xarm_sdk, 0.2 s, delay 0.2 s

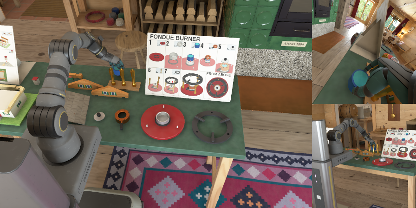R 612 -48 64, 24 -7 -97, -28 -96 0, 30, tips 13 10 104, 12 69 105, 5 37 53. Base. Camera -402 -422 936, 66 12 -74, 14 -99 -3
arm.set_servo_cartesian([612.4, -47.8, 64.4, -179.8, -14.4, -16.3])
arm.set_gripper_position(319)
arm.move_thumb(12.9, 10.2, 104.4)
arm.move_index(12.4, 68.8, 105.3)
arm.move_middle(5.4, 37.2, 53.5)
base.move(0.0, 0.0, 0.0)

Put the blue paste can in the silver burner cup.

arm.set_servo_cartesian([589.8, -83.5, 169.5, -179.9, -14.3, -22.3])
arm.set_gripper_position(159)
arm.move_thumb(13.6, 24.5, 102.5)
arm.move_index(13.7, 54.1, 103.4)
arm.move_middle(5.4, 37.3, 53.4)
